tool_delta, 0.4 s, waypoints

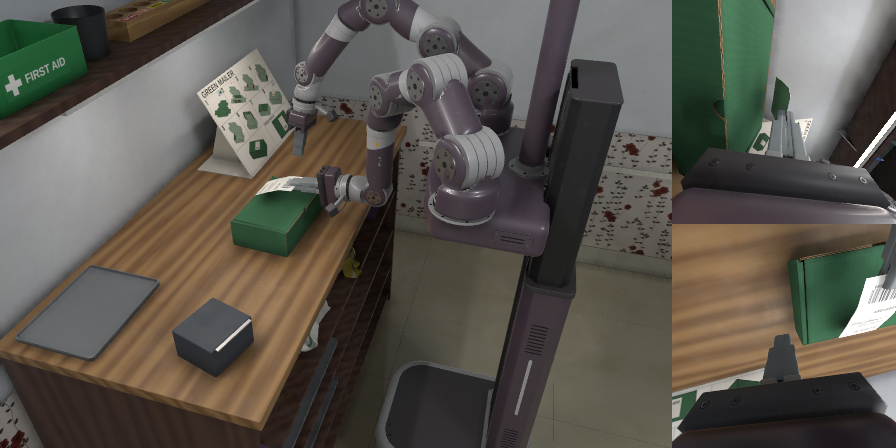R -110 761 1446, -17 98 -8, -33 -14 -94, 0. L -108 776 1290, -93 12 35, -11 -99 5, 0. Base. Camera 908, 0 57 82, 100 1 0

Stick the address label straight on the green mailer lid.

R500500500500500499501 L502501500500500500499 B500500500
